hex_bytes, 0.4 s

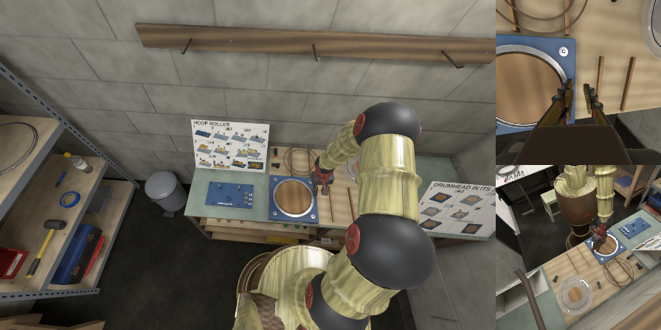R 373 972 409, 21 98 -1, 98 -21 -2, 22. Base. Camera 1810, 0 87 50, 100 0 0

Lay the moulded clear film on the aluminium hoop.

A72A738FB2888B2680D4B800800800
